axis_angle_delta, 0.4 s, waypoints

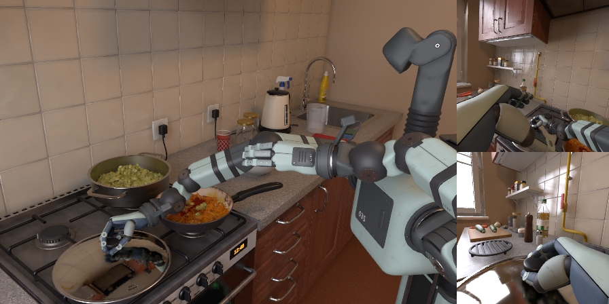R 756 -47 80, 35 74 -57, 93 -21 30, 0, tips 12 32 103, 19 48 104, 5 42 103, -8 36 47. L 409 43 351, 32 -83 -46, -94 -20 -29, 81, tips 13 10 103, 18 -89 104, 3 -89 105, -11 -90 102. Camera 589 722 629, -13 -92 -36, -99 13 3

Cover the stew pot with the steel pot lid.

right position: 0.0 -0.2 1.8; rotation: -0.02 0.05 -1.00 2.3; gripper: 0.0; thumb: 0.1 0.7 -0.2; index: 0.0 -0.3 -0.1; middle: -0.1 -0.3 -0.1; ring: 0.0 0.1 -0.1
left position: 0.0 0.0 0.0; rotation: 0.44 -0.90 -0.02 0.1
